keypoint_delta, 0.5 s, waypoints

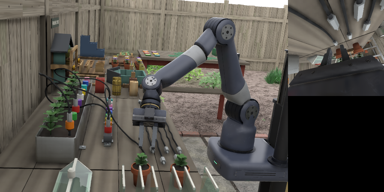R 40 421 959, -4 70 -71, 100 -1 -7, 29. Base. Camera 472, 2 26 97, 100 -7 0

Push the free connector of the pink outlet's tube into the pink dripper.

R492533473508499495509499500 B500500500
